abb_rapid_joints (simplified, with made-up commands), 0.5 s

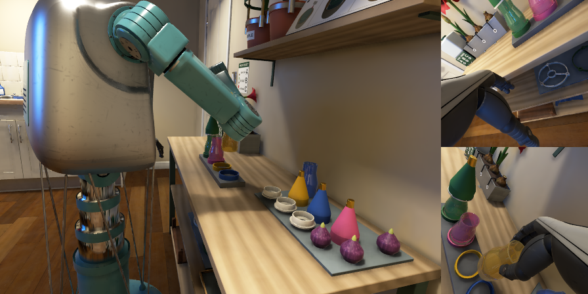R joints 53 20 -53 114 23 -100 52, 488 -64 213, 0 0 -100, 99 12 0, 41, tips 15 18 124, 21 73 125, 4 74 125. L joints -25 47 -12 128 6 -52 44, 311 302 17, 0 0 -100, -100 0 0, 96, tips 15 12 123, 21 -106 124, 4 -106 125. Torso joints 332. Base. Camera -186 -795 368, 63 74 -24, 77 -64 5
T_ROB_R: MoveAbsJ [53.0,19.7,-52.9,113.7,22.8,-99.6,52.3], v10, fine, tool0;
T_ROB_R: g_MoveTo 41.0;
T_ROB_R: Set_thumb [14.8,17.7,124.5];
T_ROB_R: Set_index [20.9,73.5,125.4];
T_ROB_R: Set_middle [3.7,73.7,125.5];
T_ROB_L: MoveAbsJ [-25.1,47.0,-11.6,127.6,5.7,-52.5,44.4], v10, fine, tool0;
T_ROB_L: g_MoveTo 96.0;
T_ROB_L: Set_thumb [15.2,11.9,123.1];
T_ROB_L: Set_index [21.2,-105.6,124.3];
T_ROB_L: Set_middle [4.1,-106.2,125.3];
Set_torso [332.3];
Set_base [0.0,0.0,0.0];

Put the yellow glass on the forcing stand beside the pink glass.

T_ROB_R: MoveAbsJ [49.4,16.1,-58.3,107.8,17.2,-92.3,53.5], v150, fine, tool0;
T_ROB_R: g_MoveTo 26.4;
T_ROB_R: Set_thumb [16.2,38.3,120.5];
T_ROB_R: Set_index [20.4,60.2,122.5];
T_ROB_R: Set_middle [4.1,65.4,123.3];
T_ROB_L: MoveAbsJ [-25.2,47.0,-11.6,127.4,5.7,-52.3,44.4], v10, fine, tool0;
